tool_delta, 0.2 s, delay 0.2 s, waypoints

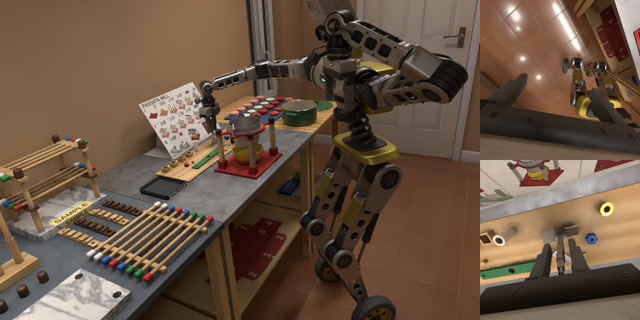R -201 620 1711, 1 100 0, 52 0 86, 30. L 248 319 1008, 0 100 0, -21 0 98, 110. Base. Camera 709, -4 43 90, 100 10 0

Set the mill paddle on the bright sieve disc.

R500500501500500499470 L500500500 B500500500
